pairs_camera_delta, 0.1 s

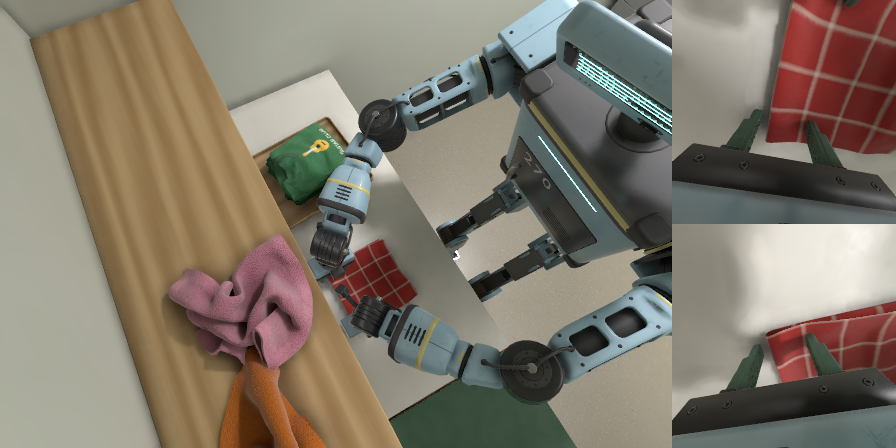R -9 135 1043, 3 41 91, 88 -45 17, 60. L 65 254 1001, -4 27 96, 87 -46 17, 61. Base. Camera 1044, 0 -35 -94

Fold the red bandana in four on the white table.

R: position x=-1 y=+2 z=+4 rotation rx=+0.0 ry=+0.0 rz=+0.0 | L: position x=+0 y=+2 z=+4 | base forward=+0 left=+0 turn_left=+0.0
